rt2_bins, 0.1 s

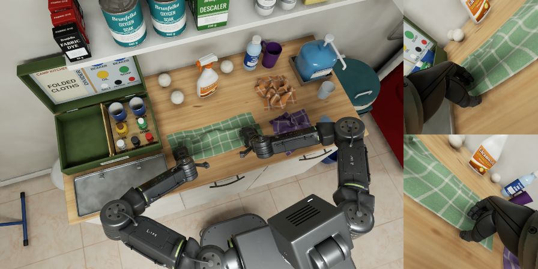R 490 -89 918, 1 0 -100, 100 1 1, 37, tips 13 15 105, 18 64 105, 3 64 105, -10 65 102, -23 66 91. L 488 185 918, 1 0 -100, -100 -1 -1, 36, tips 13 -15 105, 18 -64 105, 3 -64 105, -11 -65 102, -23 -67 92. Base. Camera 138 225 2077, 35 -11 -93, -29 -96 1

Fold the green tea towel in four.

0 128 128 127 128 128 128 138 128 128 128 128 128 128 128 128 128 128 128 128 128 128 128 128 128 126 128 128 128 139 128 128 128 128 128 128 128 128 128 128 128 128 128 128 128 128 128 128
